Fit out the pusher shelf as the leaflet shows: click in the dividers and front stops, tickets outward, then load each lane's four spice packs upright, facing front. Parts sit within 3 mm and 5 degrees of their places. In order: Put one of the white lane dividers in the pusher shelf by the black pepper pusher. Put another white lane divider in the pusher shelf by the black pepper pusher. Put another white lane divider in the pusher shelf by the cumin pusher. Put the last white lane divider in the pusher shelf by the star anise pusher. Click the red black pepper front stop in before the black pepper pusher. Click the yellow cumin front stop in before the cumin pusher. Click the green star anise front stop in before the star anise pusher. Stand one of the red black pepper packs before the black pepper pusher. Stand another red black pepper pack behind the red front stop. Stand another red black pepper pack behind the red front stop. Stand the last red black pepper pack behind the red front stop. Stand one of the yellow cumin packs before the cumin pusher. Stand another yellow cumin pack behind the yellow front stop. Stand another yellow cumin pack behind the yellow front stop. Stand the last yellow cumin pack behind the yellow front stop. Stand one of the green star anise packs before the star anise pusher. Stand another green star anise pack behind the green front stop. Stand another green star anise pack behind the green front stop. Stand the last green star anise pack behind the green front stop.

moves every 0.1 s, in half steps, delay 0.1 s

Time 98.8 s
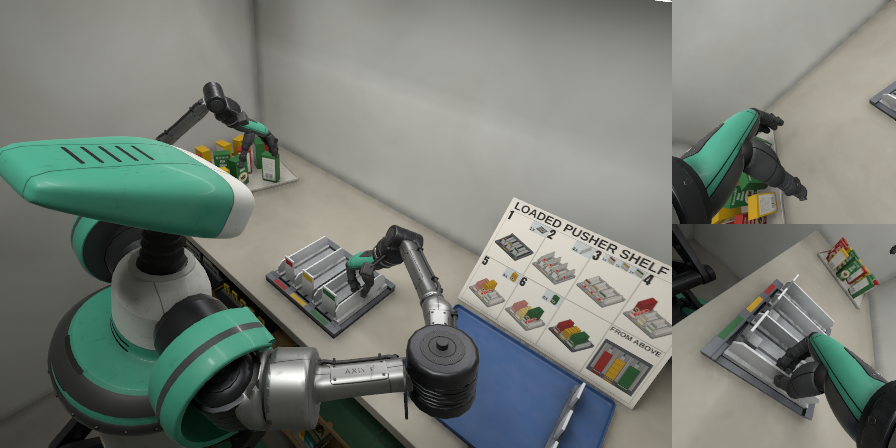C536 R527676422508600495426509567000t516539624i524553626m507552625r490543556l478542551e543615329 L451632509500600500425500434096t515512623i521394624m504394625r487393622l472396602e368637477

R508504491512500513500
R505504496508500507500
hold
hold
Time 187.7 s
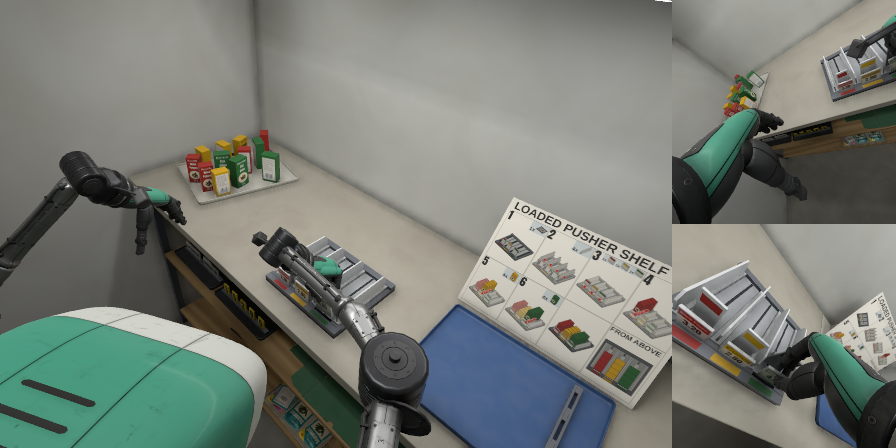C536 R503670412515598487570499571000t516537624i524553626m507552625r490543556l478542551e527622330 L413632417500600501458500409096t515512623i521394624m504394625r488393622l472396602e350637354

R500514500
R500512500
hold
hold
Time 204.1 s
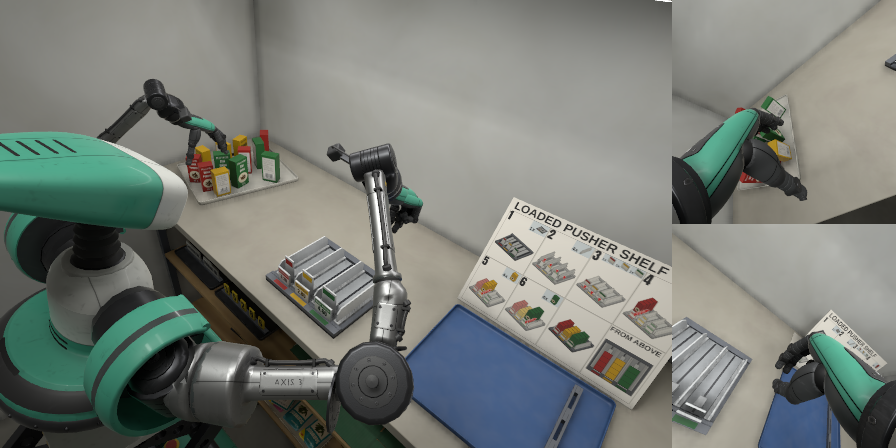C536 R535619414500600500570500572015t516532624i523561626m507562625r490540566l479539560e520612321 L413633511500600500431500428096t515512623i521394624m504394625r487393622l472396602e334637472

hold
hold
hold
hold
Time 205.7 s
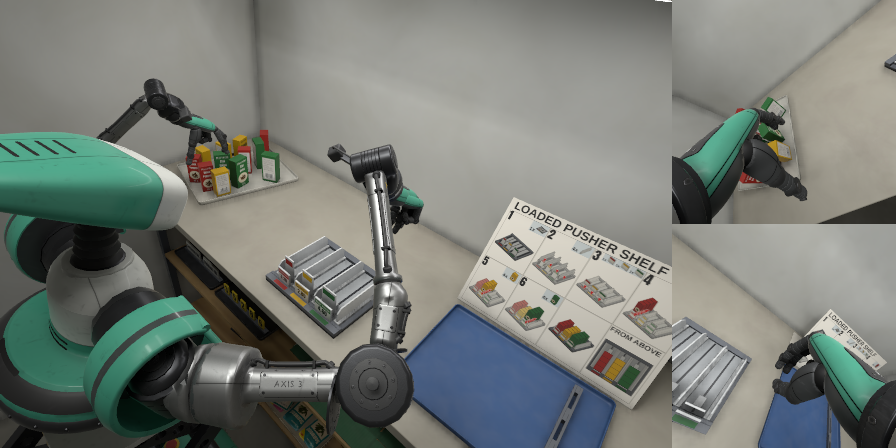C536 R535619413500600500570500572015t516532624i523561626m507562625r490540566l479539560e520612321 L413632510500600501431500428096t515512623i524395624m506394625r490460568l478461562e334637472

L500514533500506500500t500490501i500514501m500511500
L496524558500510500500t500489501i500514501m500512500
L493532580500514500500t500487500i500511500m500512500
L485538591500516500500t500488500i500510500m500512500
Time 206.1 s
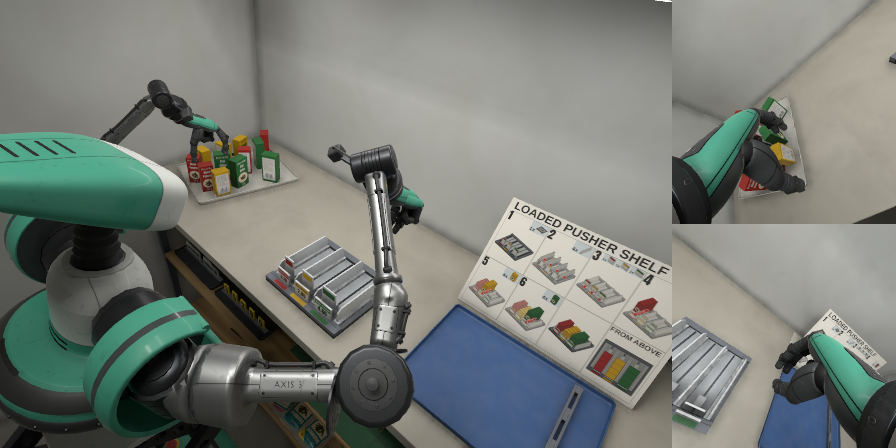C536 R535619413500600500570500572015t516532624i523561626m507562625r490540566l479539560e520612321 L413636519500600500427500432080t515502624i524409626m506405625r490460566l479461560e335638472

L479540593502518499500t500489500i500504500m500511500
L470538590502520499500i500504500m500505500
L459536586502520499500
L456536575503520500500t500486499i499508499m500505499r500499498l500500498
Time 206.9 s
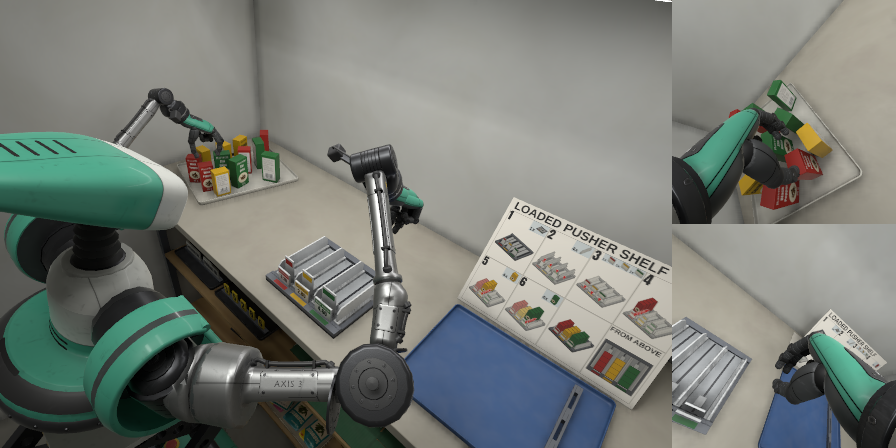C536 R535619413500600500570500572015t516532624i523561626m507562625r490540566l479539560e520612321 L399652551500600499412500453054t515487624i524418626m506418625r490459566l479461560e344642475

L492514509
L495508504
L496502501500500500500
hold
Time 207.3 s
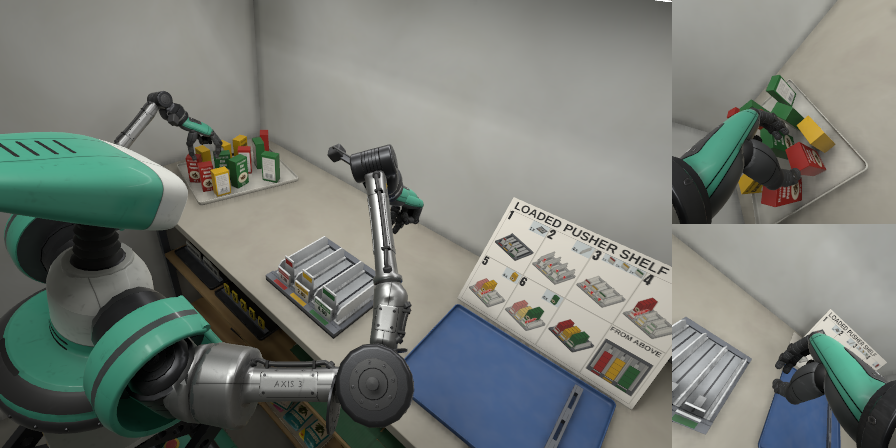C536 R535619413500600500570500572015t516532624i523561626m507562625r490540566l479539560e520612321 L397655552500600500411500455056t515489624i524418626m506418625r490459566l479461560e344642475

L500500500
hold
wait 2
L498508497500502500500
L495518494500504500500
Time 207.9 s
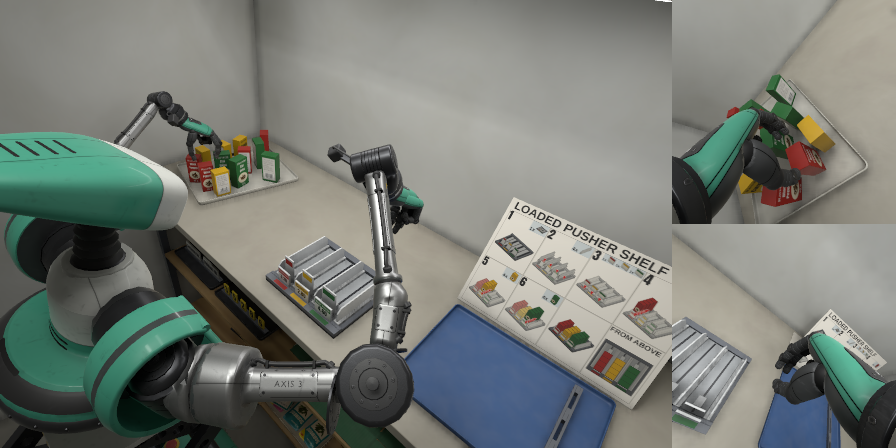C536 R535619413500600500570500572015t516532624i523561626m507562625r490540566l479539560e520612321 L397655552500600500411500455056t515489624i524418626m506418625r490459566l479461560e344642475

L495528496
L499534498
L499534498
L499530498
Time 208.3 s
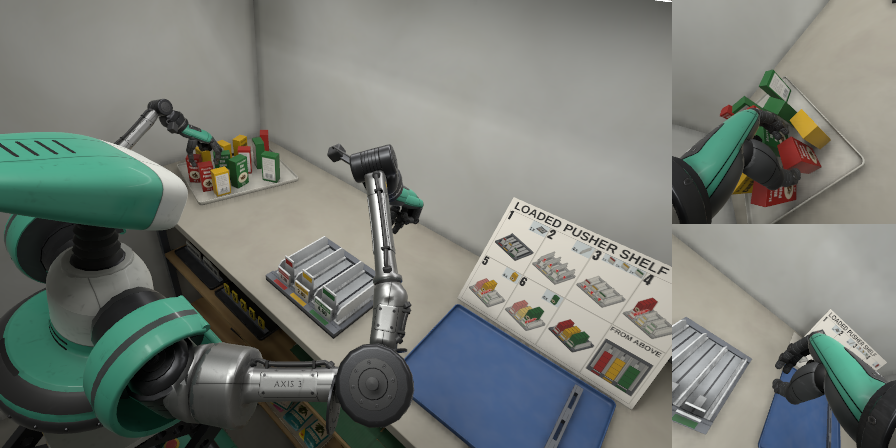C536 R535619413500600500570500572015t516532624i523561626m507562625r490540566l479539560e520612321 L397662552500600500410500457056t515489624i524418626m506418625r490459566l479461560e341644474

L500524500
L500516500
L500510500
L500506500
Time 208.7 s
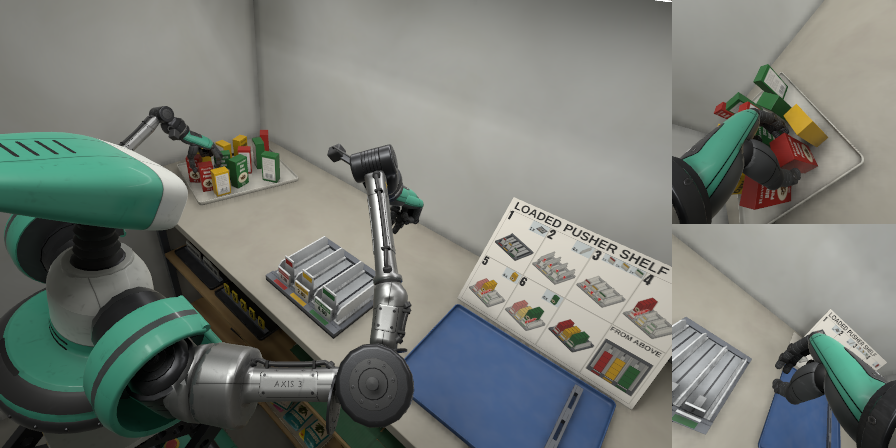C536 R535619413500600500570500572015t516532624i523561626m507562625r490540566l479539560e520612321 L396666552500600500410500457056t515489624i524418626m506418625r490459566l479461560e340646473

hold
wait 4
Lt500494500i500505500m500505500
hold
L499500498t500494500i500505500m500505500
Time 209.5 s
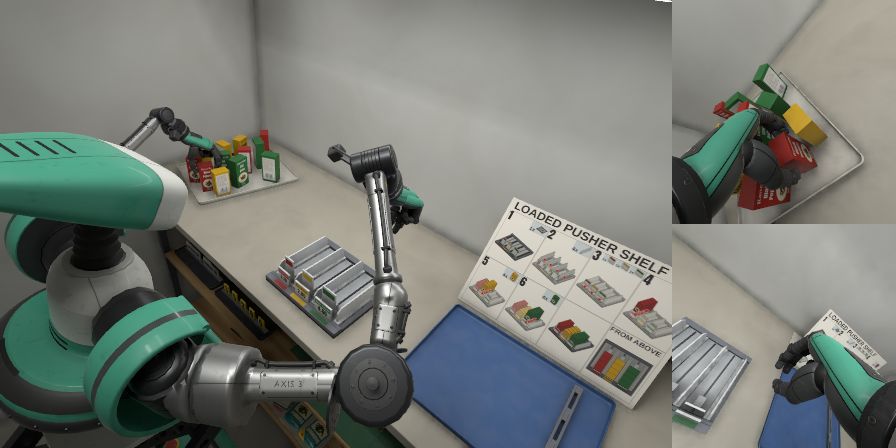C536 R535619413500600500570500572015t516532624i523561626m507562625r490540566l479539560e520612321 L397667552500600500410500457055t515488624i524418626m506419625r490459566l479461560e340646473

Lt500496500i500505500m500505500
Lt500496500i500506500m501505500
Lt500501500i500506500m501505500
Lt500492499i500504499m500503499
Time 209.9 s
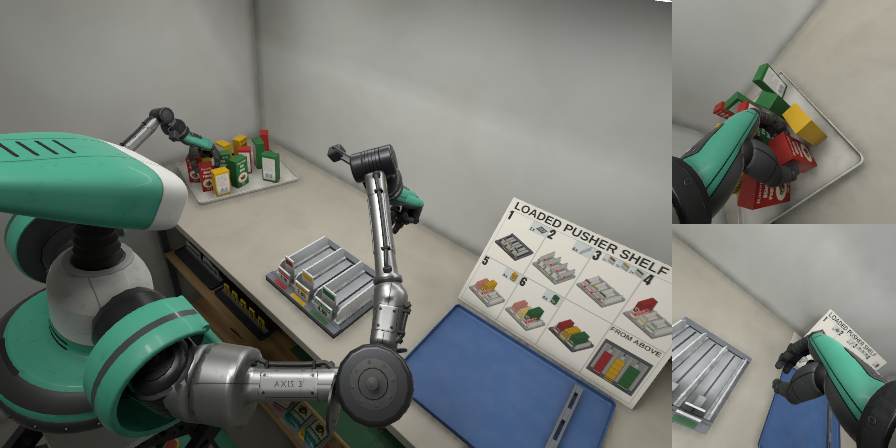C536 R535619413500600500570500572015t516532624i523561626m507562625r490540566l479539560e520612321 L396667552500600500410500457044t515483624i524425626m506425625r490459566l479461560e340646473

Lt502475495i499510498m499509497r500500498l500499498
Lt504460487i498516495m499516494r500500497l501500497
Lt504458485i498520495m499519493l501499497
Lt504458484i498523493m499521492r500500497l501499497
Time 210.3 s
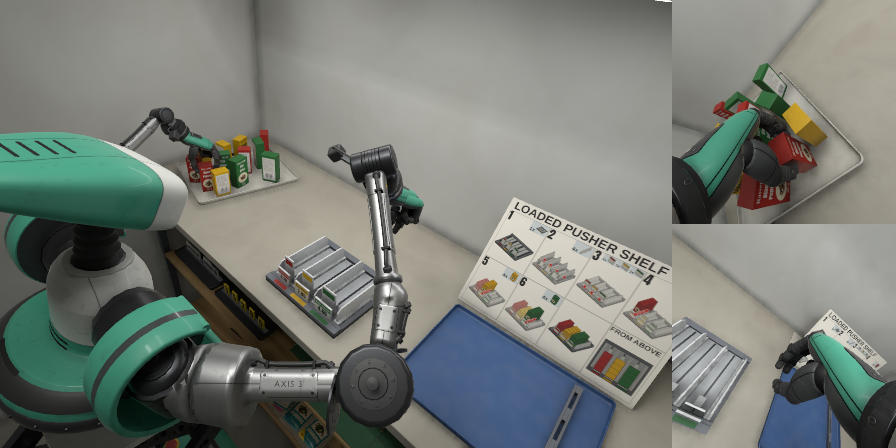C536 R535619413500600500570500572015t516532624i523561626m507562625r490540566l479539560e520612321 L396667552500600500410500457040t515481624i524426625m506426625r490459564l479461558e340646473

Lr500500497
Ll500500498
Lr500500497l500500498
L500494500
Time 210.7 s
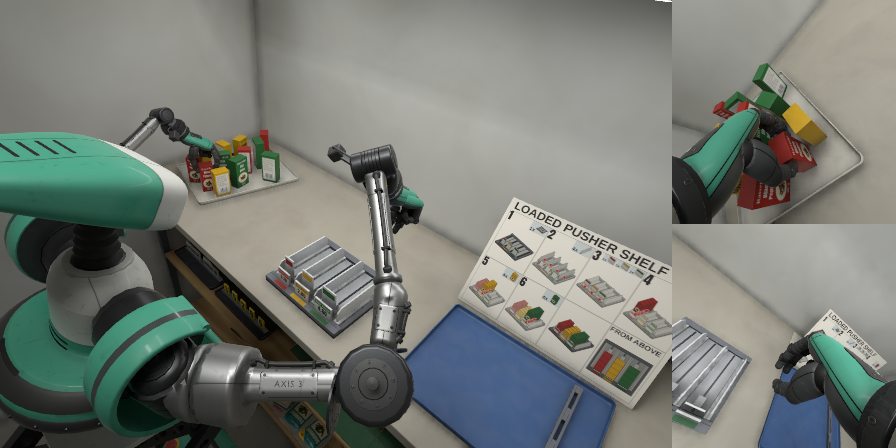C536 R535619413500600500570500572015t516532624i523561626m507562625r490540566l479539560e520612321 L396667552500600500410500457039t515480624i524427625m505426625r490459561l479460555e340646473

L500488500r500499497l500499498
L500470500
L500444500
L500428500r499499498l500499498
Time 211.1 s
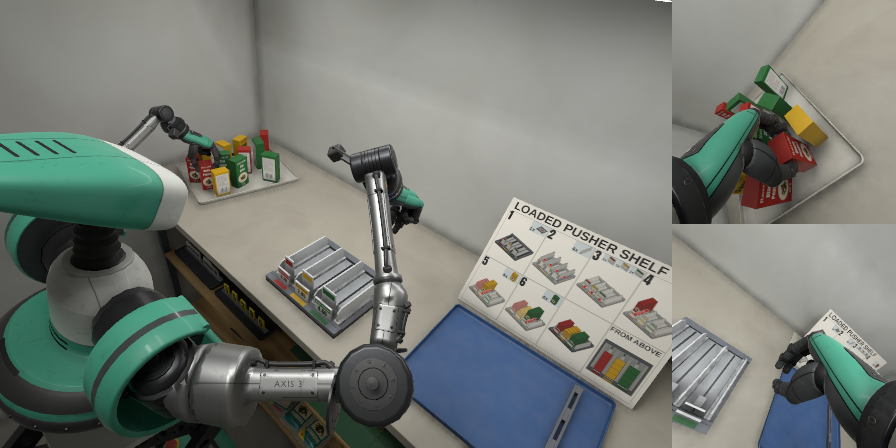C536 R535619413500600500570500572015t516532624i523561626m507562625r490540566l479539560e520612321 L396664552500600500410500457039t515480624i524427625m505426625r490459558l479459553e340645473

L502426499
L500428500
L500434500
L500444500
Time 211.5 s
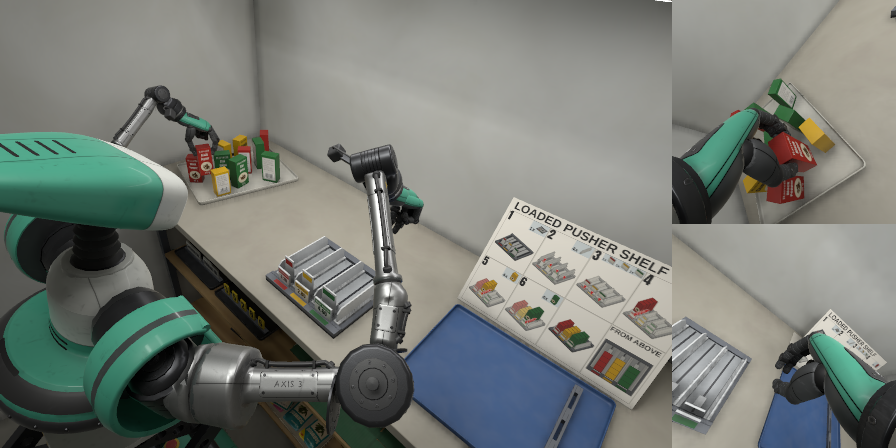C536 R535619413500600500570500572015t516532624i523561626m507562625r490540566l479539560e520612321 L396649552500600500410500457039t515480624i524427625m505426625r490458556l478458551e345640476

L502458499
L500472500
L500484500
L500490500
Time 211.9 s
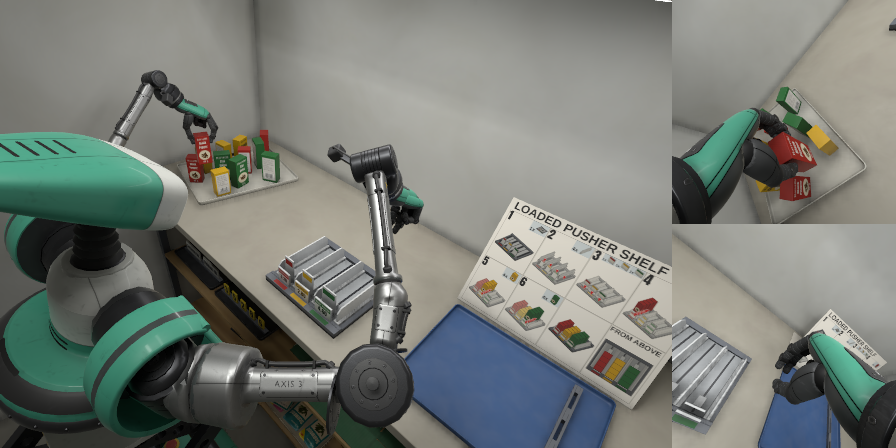C536 R535619413500600500570500572015t516532624i523561626m507562625r490540566l479539560e520612321 L396639552500600500410500457038t515480624i524427625m505426625r490458556l478458551e349636478

hold
hold
hold
hold
hold
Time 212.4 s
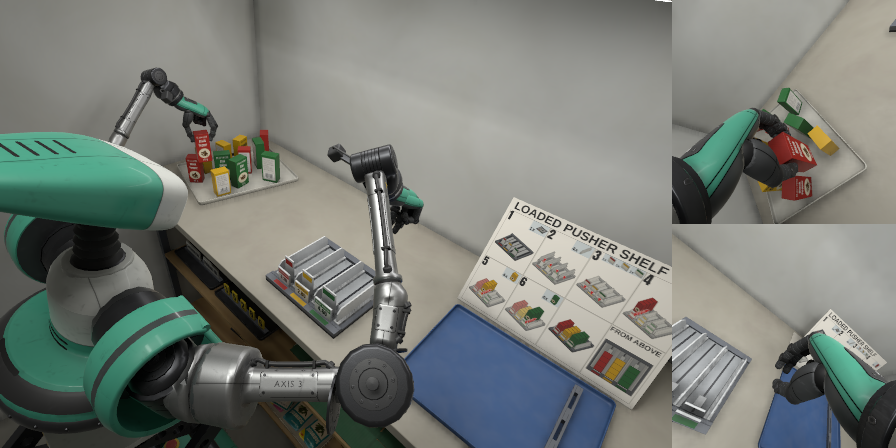C536 R535619413500600500570500572015t516532624i523561626m507562625r490540566l479539560e520612321 L396638552500600500410500457038t515480624i524427625m505426625r490458556l478458551e350635479

L513500478500506500500
L530502453500514500500
L541504432500520500500
L549504418500522500500e474518489
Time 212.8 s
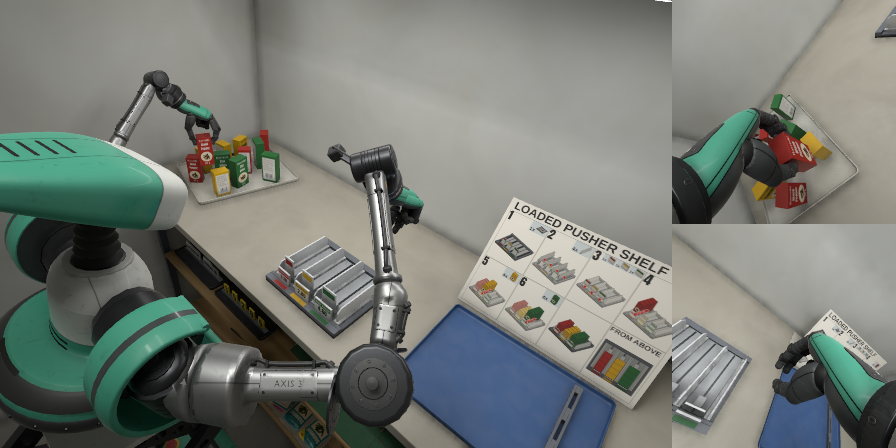C536 R535619413500600500570500572015t516532624i523561626m507562625r490540566l479539560e520612321 L401639545500600500407500463038t515480624i524427625m505426625r490458556l478458551e348637478

L551504412498524501500
L553504411497526500500
L553506411499526498500
L553508411499526498500
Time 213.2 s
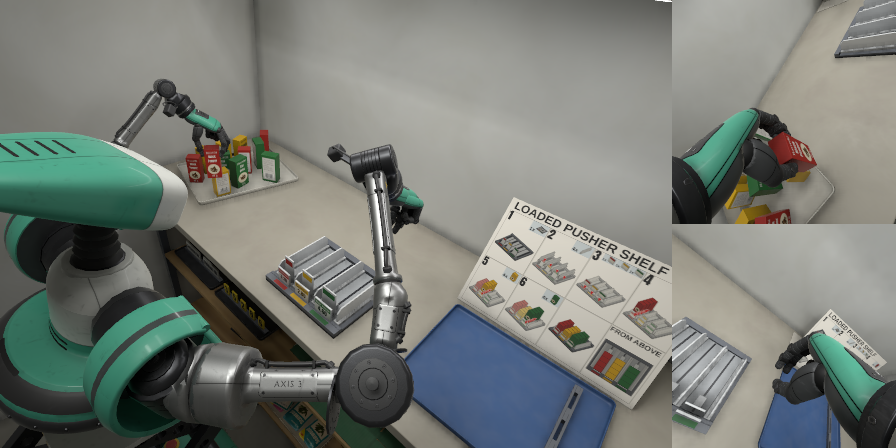C536 R535619413500600500570500572015t516532624i523561626m507562625r490540566l479539560e520612321 L412640527500600501402500480038t515480624i524427625m505426625r490458556l478458551e344641476

L553506411497526500500
L554506412497526500500
L554506412500526500500
L553506411500526500500
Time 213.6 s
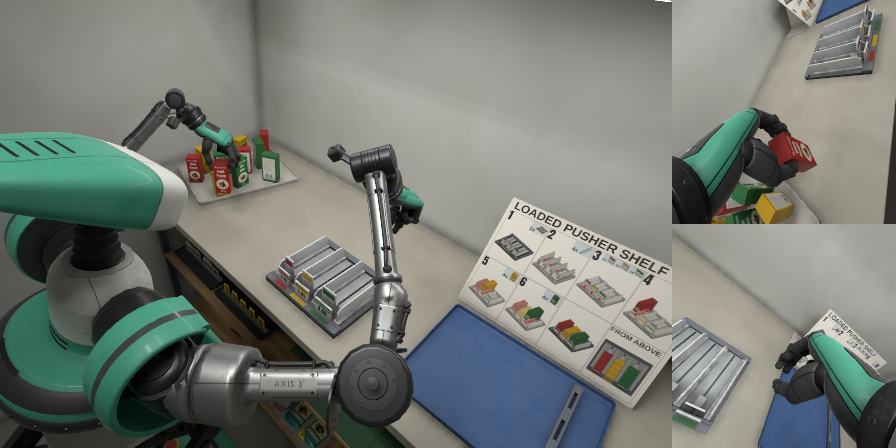C536 R535619413500600500570500572015t516532624i523561626m507562625r490540566l479539560e520612321 L424642508499600501400499500038t515480624i524427625m505426625r490458556l478458551e345645475

L553506411499526498500
L553506411499526498500
L551506412497526500500t506459484m500521492r500499500
L551506412497526500500
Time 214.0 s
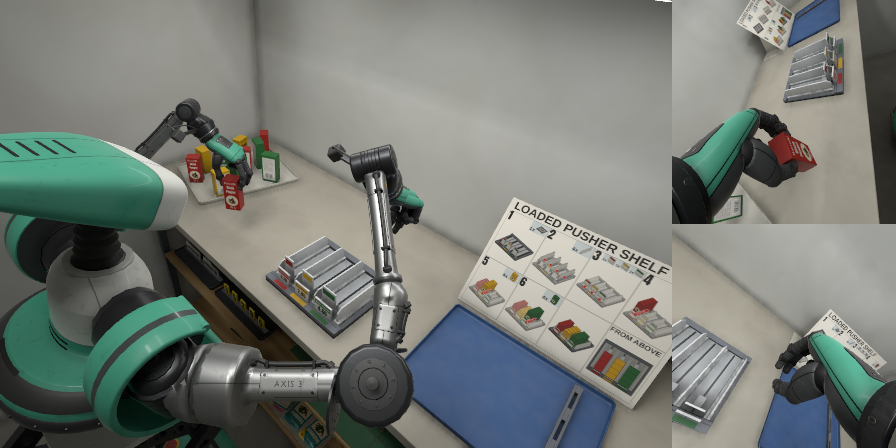C536 R535619413500600500570500572015t516532624i523561626m507562625r490540566l479539560e520612321 L436643488500600501402499519038t515480624i524427625m505426625r490458556l478458551e352649476

L553506413500524500500
L551506412500524500500
L551506412499526498500
L551506412499526498500
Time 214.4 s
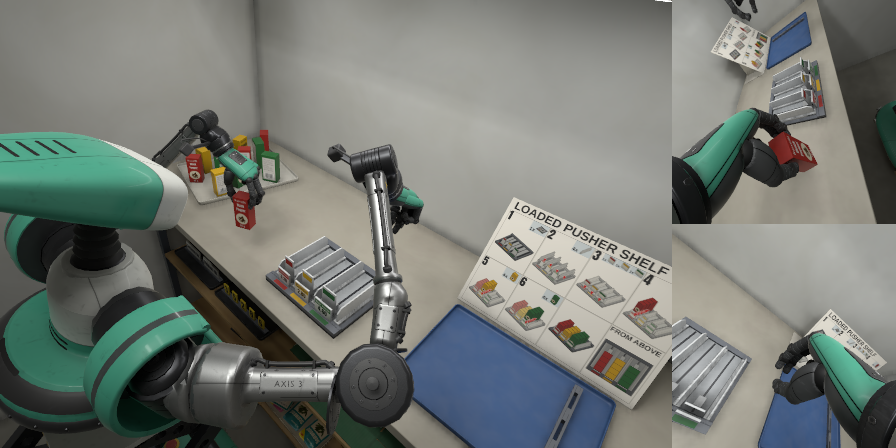C536 R535619413500600500570500572015t516532624i523561626m507562625r490540566l479539560e520612321 L447645470499600501407499537038t516480624i525427625m506427625r490457556l478458551e363652477

L551506412499526498500
L551506412499526498500
L551506412499524498500
L551506414500524500500
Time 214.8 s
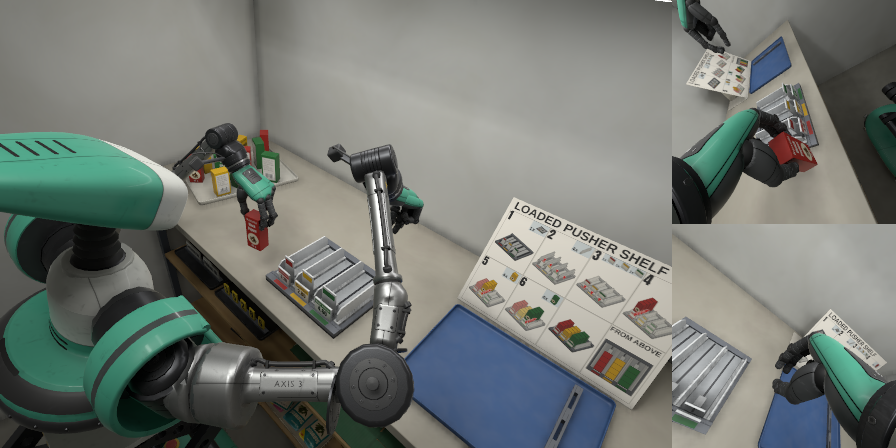C536 R535619413500600500570500572015t516532624i523561626m507562625r490540566l479539560e520612321 L459647450500600501416499555038t516480624i525427625m506427625r490457556l478458551e378654476

L546506421500522500500
L539506431499520498500
L529506448499514498500
L521508464499510498500
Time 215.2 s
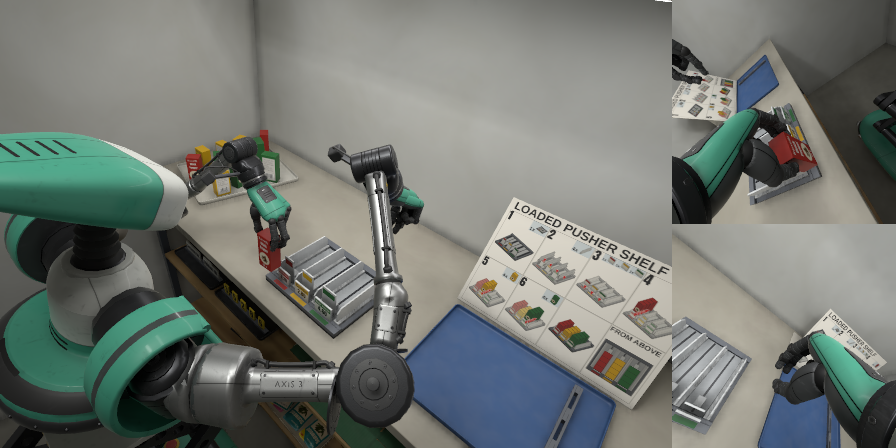C536 R535619413500600500570500572015t516532624i523561626m507562625r490540566l479539560e520612321 L469648434499600501426499567038t516480624i525427625m506427625r490457556l478458551e392654473

L512506479499506498500
L506504488499504498500
L502502493
hold
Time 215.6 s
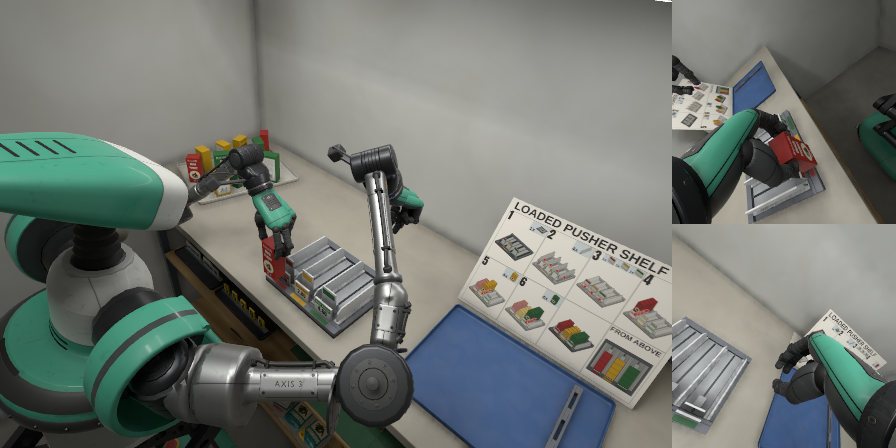C536 R535619413500600500570500572015t516532624i523561626m507562625r490540566l479539560e520612321 L471650430500600501429500570038t516480624i525427625m506427625r490457556l478458551e396655471

hold
L500498500t503459484i496523494
hold
hold
hold
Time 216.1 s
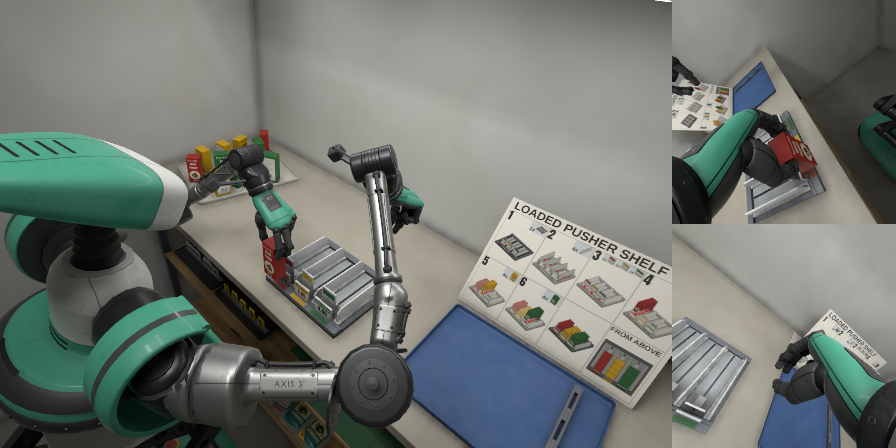C536 R535619413500600500570500572015t516532624i523561626m507562625r490540566l479539560e520612321 L471650430500600501429500570038t516480624i523426625m506427625r490457556l478458551e396655471

L505500514503502500500
L513502528504504499500
L521504532505502496500
L526504528506500495500
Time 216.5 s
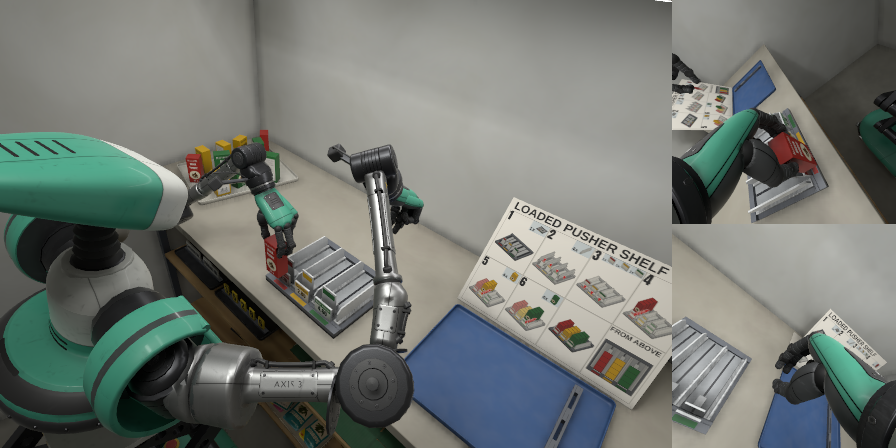C536 R535619413500600500570500572015t516532624i523561626m507562625r490540566l479539560e520612321 L473650433500600502430499571038t516480624i523426626m506427625r490457556l478458551e396654471

L528504527507500492500
L529504528508500491500
L529506528508500491500
L524506525507500492500
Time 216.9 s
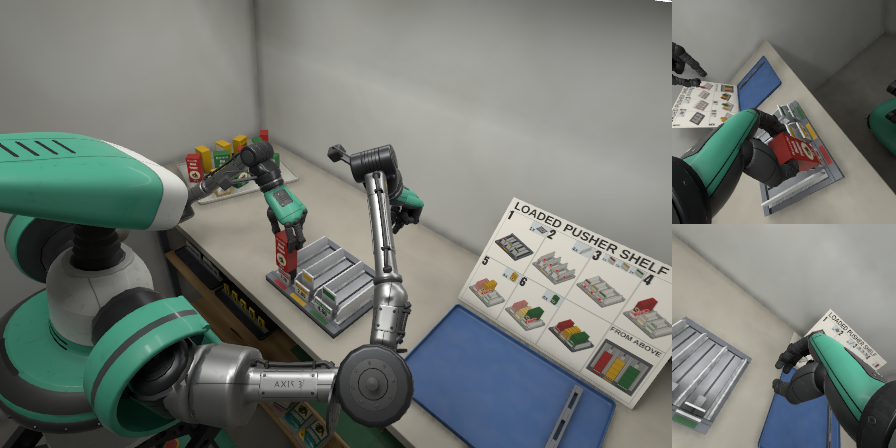C536 R535619413500600500570500572015t516532624i523561626m507562625r490540566l479539560e520612321 L479651439505600507430499572038t516480624i523426625m506427625r490457556l478458551e397653471

L515514516506500495500
L508522507505500496500t502459484
L500530500
L496534498
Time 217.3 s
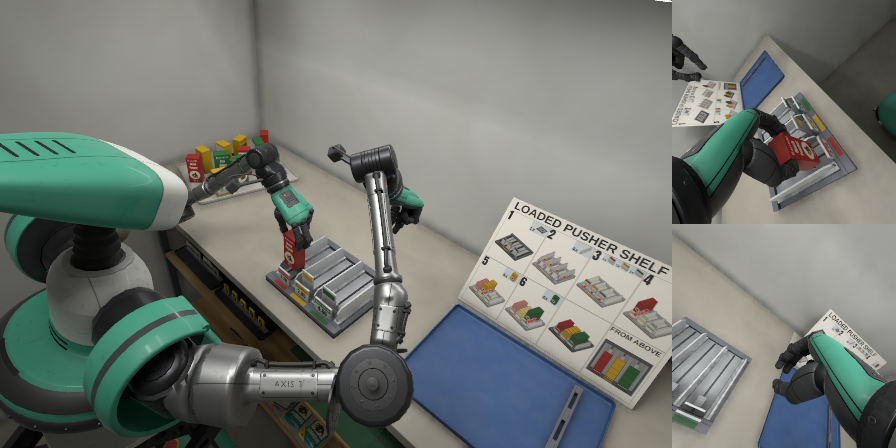C536 R535619413500600500570500572015t516532624i523561626m507562625r490540566l479539560e520612321 L482654443508599511430498572038t516480624i523426625m506427625r490457556l478458551e397654471

L498534497
L498532497500500500500
L499526498498500501500
L499520498497500502500
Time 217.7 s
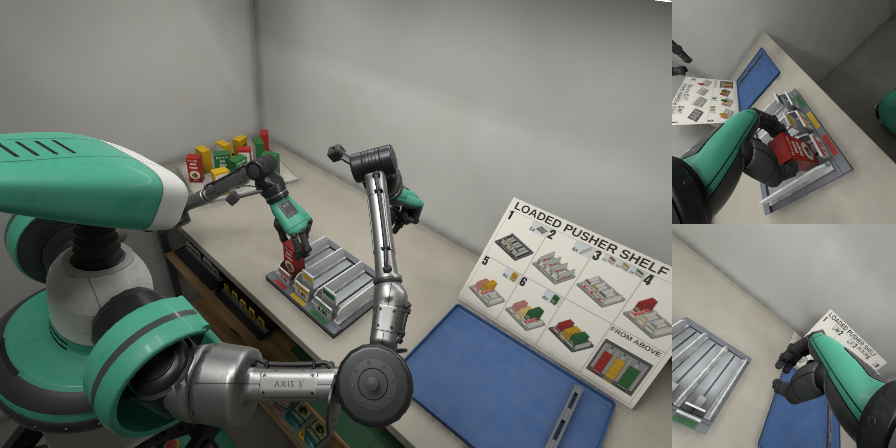C536 R535619413500600500570500572015t516532624i523561626m507562625r490540566l479539560e520612321 L482661442508599511430498572038t516480624i523426625m506426625r490457556l478458551e394658470

L496514498495500504500
L495510496495498504500
L495506496495498504500
L496502495496500505500
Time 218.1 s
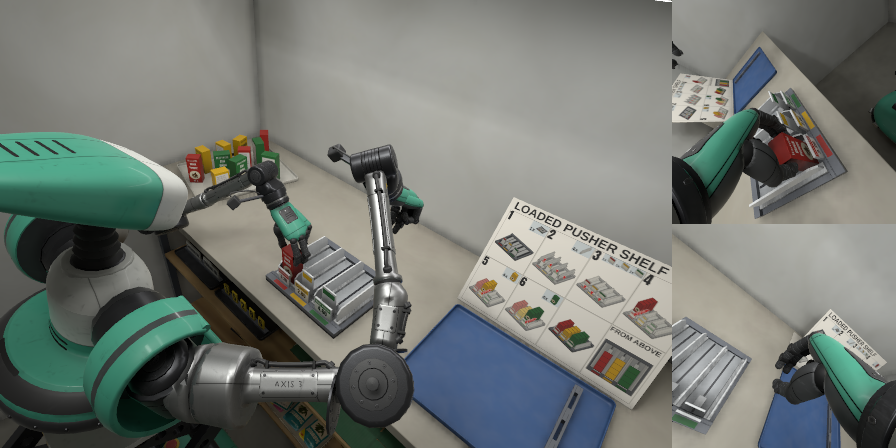C536 R535619413500600500570500572015t516532624i523561626m507562625r490540566l479539560e520612321 L481665442506600507430499571038t515480624i523426625m506426625r490457556l478458551e393660469

L498502497
hold
hold
L504502505504500495500
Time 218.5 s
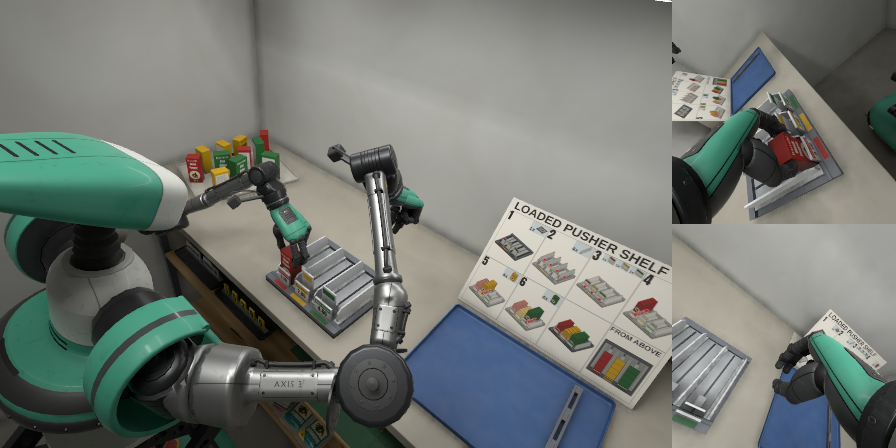C536 R535619413500600500570500572015t516532624i523561626m507562625r490540566l479539560e520612321 L480665441503600506430498571038t515480624i523426625m506426625r490457556l478458551e394660469

L508502507507500492500
L508504507506500495500
L504508505503500498500
L500508500500500500500
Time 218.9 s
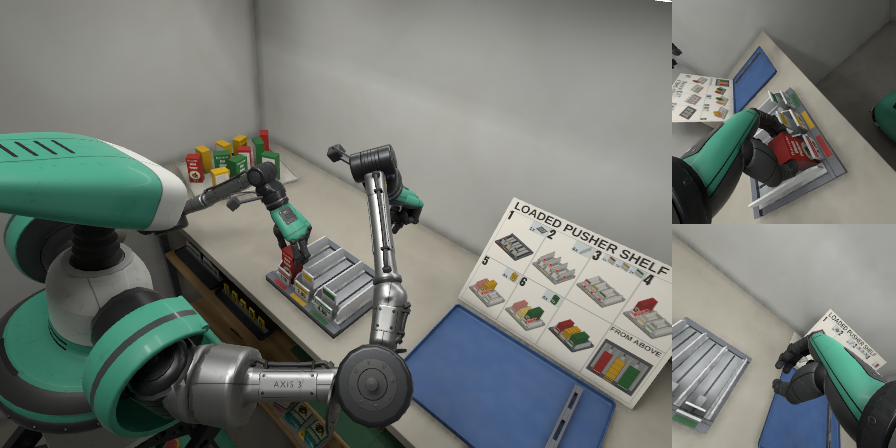C536 R535619413500600500570500572015t516532624i523561626m507562625r490540566l479539560e520612321 L481665442506599509430498571038t515480624i523426625m506426625r490457556l478458551e393660469

L497510500497500502500
L496510498496500505500
L495512496496500505500
L498512497498500504500
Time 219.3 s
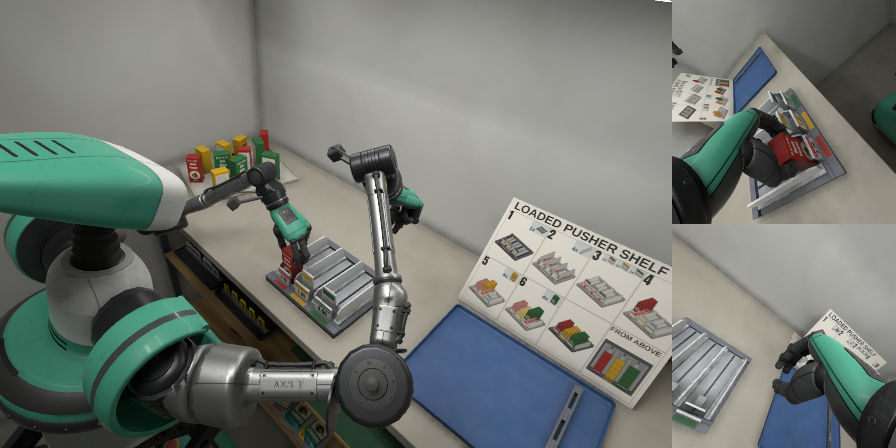C536 R535619413500600500570500572015t516532624i523561626m507562625r490540566l479539560e520612321 L481665441505600507430499571038t514480624i522426625m506426625r490457556l478458551e393660469

hold
hold
L497506500t502468490i500517496m500516495
L497502500500502503500t500489498i500506499m500506499
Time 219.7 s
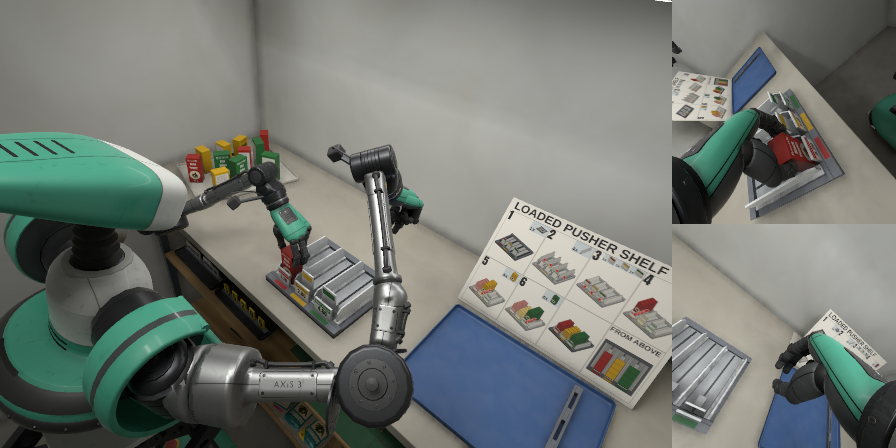C536 R535619413500600500570500572015t516532624i523561626m507562625r490540566l479539560e520612321 L481665441504600506430499571038t514480624i522427625m506426625r490457556l478458551e393660469

L500502500t500501500i499500500m500499500
L500500500t500501500i499499500
L500494500500500500500t500501500i499498500m500498500
L500486500t500501500i500498500m500498500
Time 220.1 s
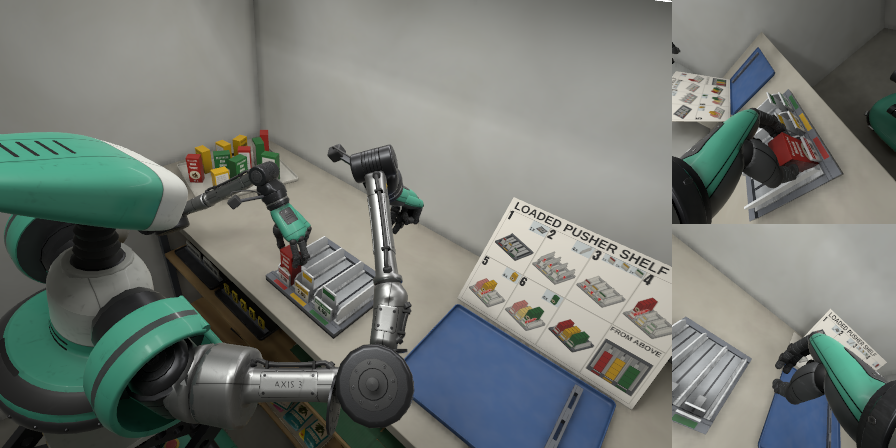C536 R535619413500600500570500572015t516532624i523561626m507562625r490540566l479539560e520612321 L480665441503600506430498572044t515483624i522425626m506425625r490457556l478458551e394660469

L500476500t500505500i500495500m500495500r500501501l500501501
L500468500i501495500m500495500r500501504
L500466500t500503500i501497500m500497500l501502505
L500468500t501500500i501500500m500501500r500501507l500501503
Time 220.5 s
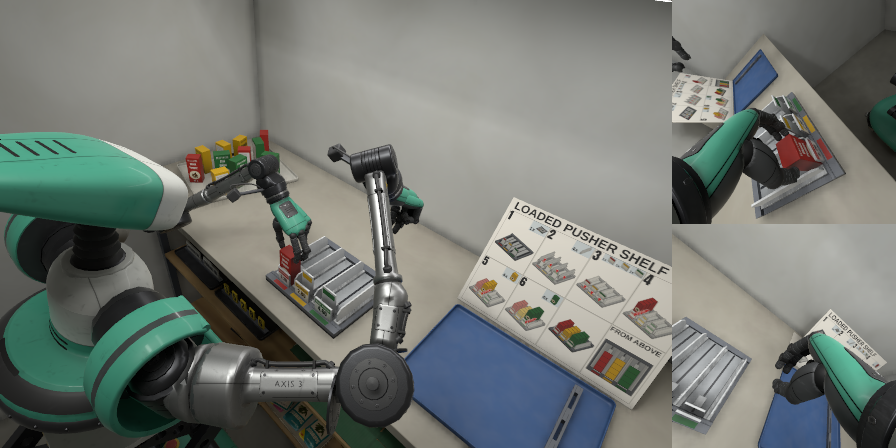C536 R535619413500600500570500572015t516532624i523561626m507562625r490540566l479539560e520612321 L480660441503600505430498572053t514487624i523420626m506420625r490458558l478459552e395658470

L500472500t501498500m500501500r500501505l501501506
L500478500r500501505
L500488500t500499500r500500502l501501504
Lr500500502l500500502
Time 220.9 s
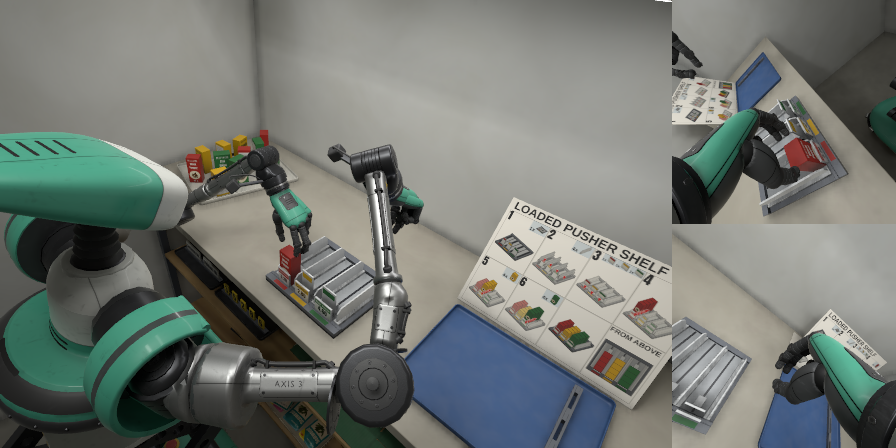C536 R535619413500600500570500572015t516532624i523561626m507562625r490540566l479539560e520612321 L480655441503600505430498572051t515486624i524420626m506421625r490460565l479460558e398655470

Ll500500501
hold
L497498502t500503500i500497500m500497500
L488492517502496499500
L475486534502494499500
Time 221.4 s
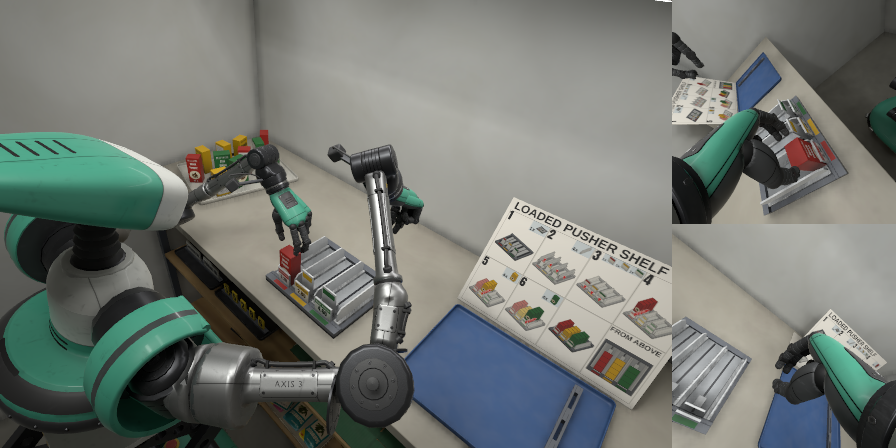C536 R535619413500600500570500572015t516532624i523561626m507562625r490540566l479539560e520612321 L480654442503600506430498571053t515487624i524419626m506419625r490459566l479461559e398654470

L462490556502490496500
L451494574502486496500
L442498586503484498500
L439500588505484496500
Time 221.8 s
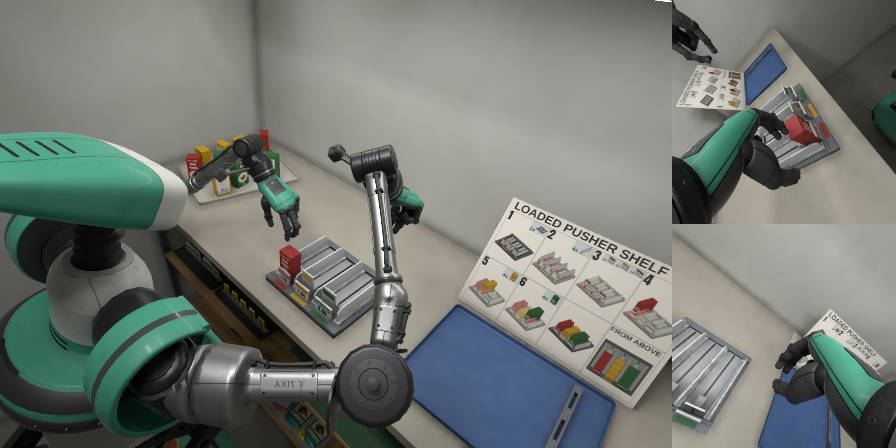C536 R535619413500600500570500572015t516532624i523561626m507562625r490540566l479539560e520612321 L471652455505600508424499565056t515489624i524417626m506418625r490459566l479461559e388654474

L439502588505484496500
L439500585506486498500e426492511
L437500587506486498500e428488507
L437502587504484499500e430490503
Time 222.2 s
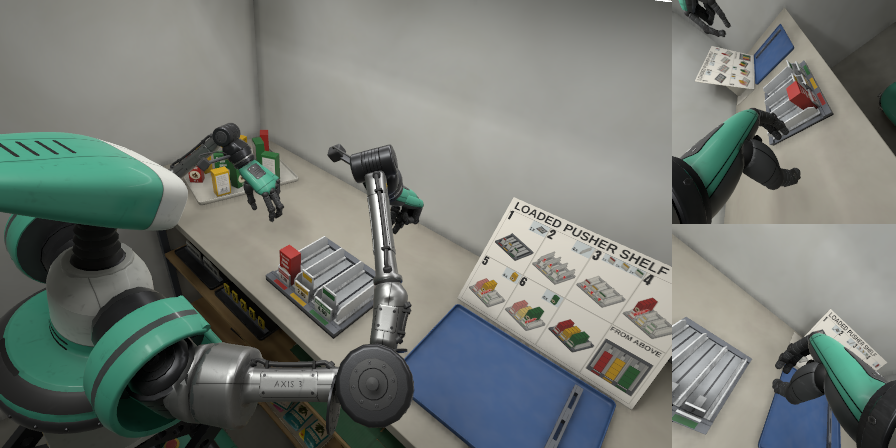C536 R535619413500600500570500572015t516532624i523561626m507562625r490540566l479539560e520612321 L457652474507599512417499556056t515489624i524417626m506418625r490459566l479461559e372654476

L437502587503484498500
L436500585505484496500
L435500586506484498500
L433502585506484498500
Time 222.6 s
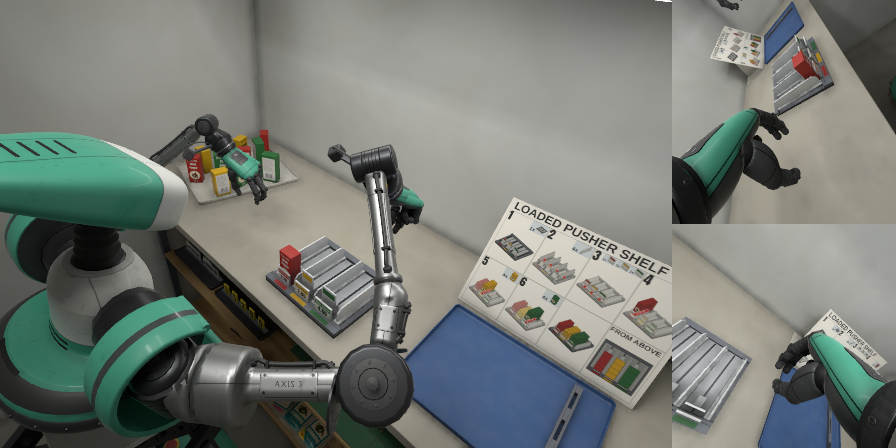C536 R535619413500600500570500572015t516532624i523561626m507562625r490540566l479539560e520612321 L443652493508598516411500545056t515489624i524417626m506418625r490459566l479461559e357652476

L435502583506484498500
L433502585507484500500
L432500583506484501500
L432500583506484498500
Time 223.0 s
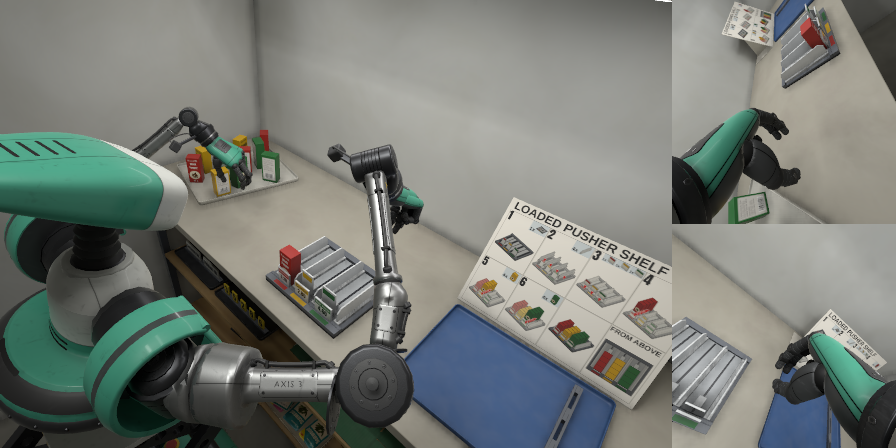C536 R535619413500600500570500572015t516532624i523561626m507562625r490540566l479539560e520612321 L429653512507598521406500534056t515489624i524417626m506418625r490459566l479461559e346649474

L431502581506484498500
L430502580507486500500
L431500581507486500500
L431500581507484500500
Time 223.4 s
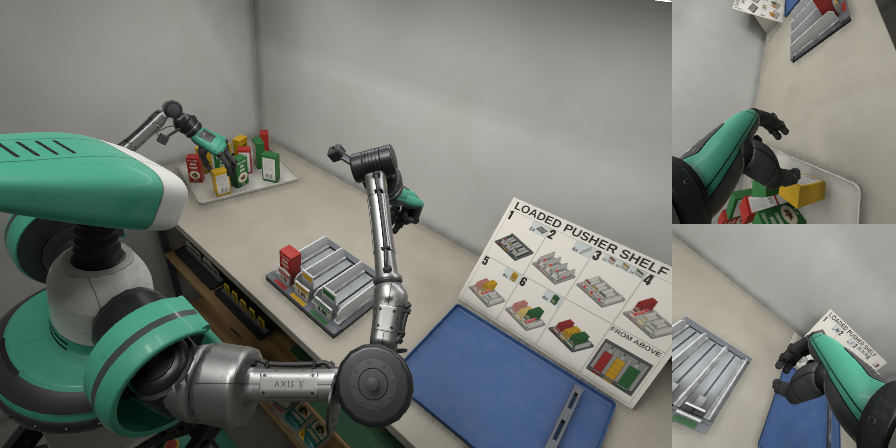C536 R535619413500600500570500572015t516532624i523561626m507562625r490540566l479539560e520612321 L413653530506596526403500524056t515489624i524417626m506418625r490459566l479461559e339646472

L430500580507484500500
L429500578506484501500
L427500577506484501500
L429502575507484500500
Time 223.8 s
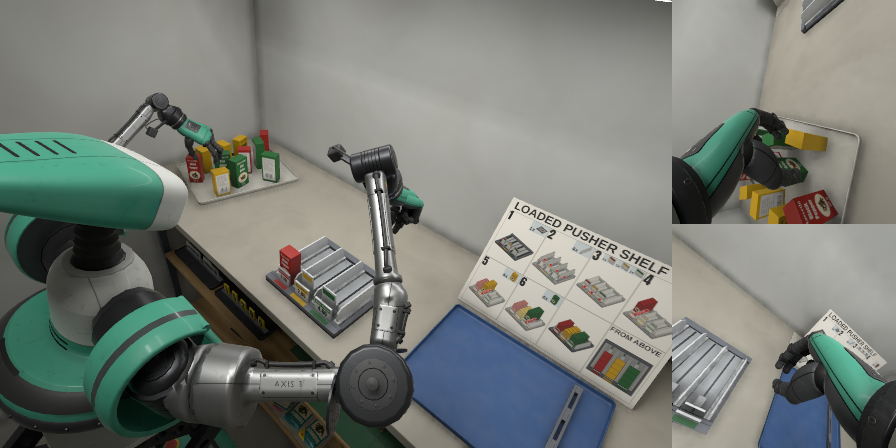C536 R535619413500600500570500572015t516532624i523561626m507562625r490540566l479539560e520612321 L398653547504595530401500512056t515489624i524417626m506418625r490459566l479461559e338643473

L435502571507486500500
L444502559506488501500
L460504543504490502500
L473508530504492502500
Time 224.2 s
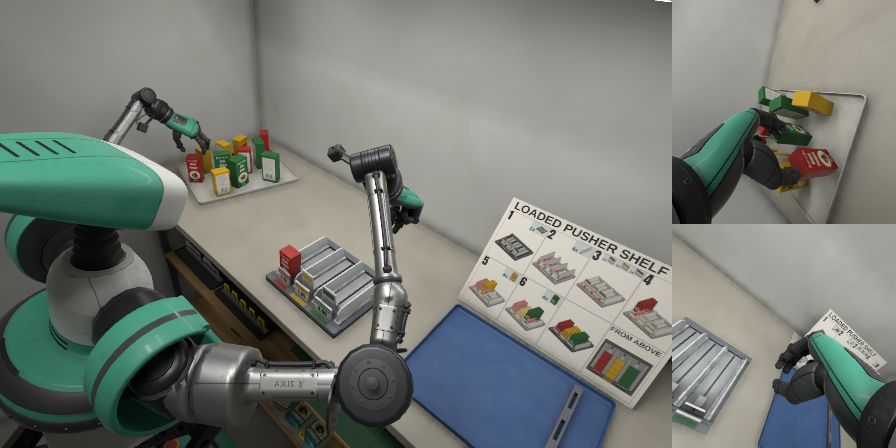C536 R535619413500600500570500572015t516532624i523561626m507562625r490540566l479539560e520612321 L384654561501594533400501502056t515489624i524417626m506418625r490459566l479461559e341640475

L484506519
L492502509
L495502504
hold
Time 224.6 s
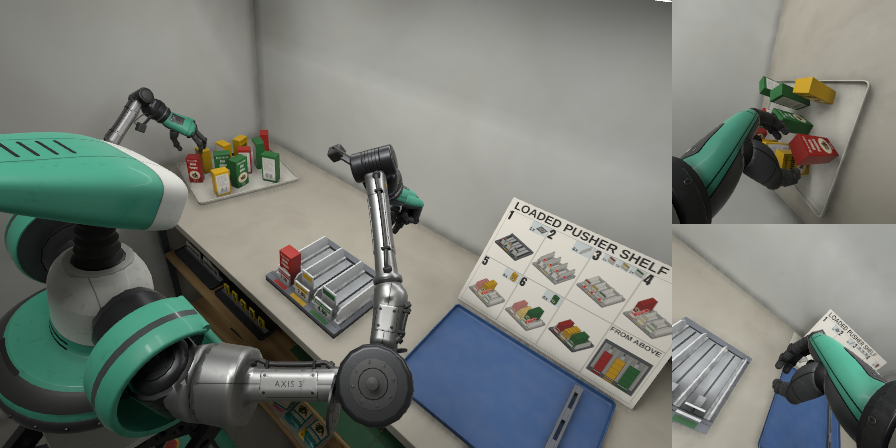C536 R535619413500600500570500572015t516532624i523561626m507562625r490540566l479539560e520612321 L381655565500594534400500500056t515489624i524417626m506418625r490459566l479461559e343639476

hold
hold
hold
L504504499502496499500
L510512497502492499500
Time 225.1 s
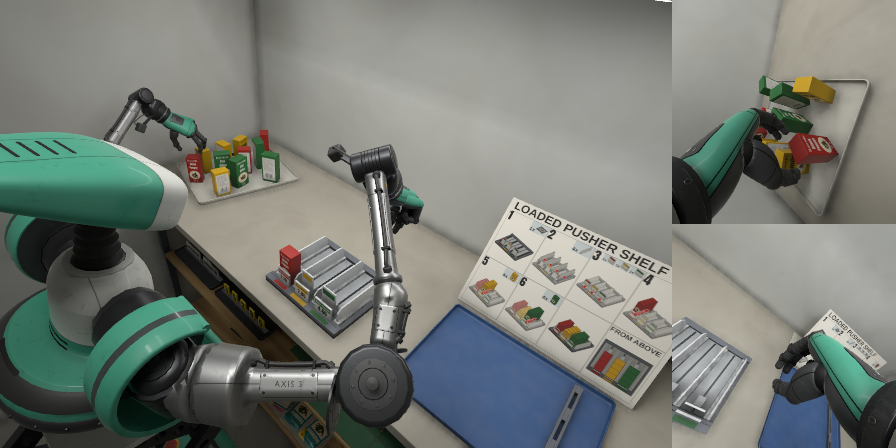C536 R535619413500600500570500572015t516532624i523561626m507562625r490540566l479539560e520612321 L381656565500594535400500499056t515489624i524417626m506418625r490459566l479461559e343639476

L508524497
L503534498
L502536499
L500532500e488506494
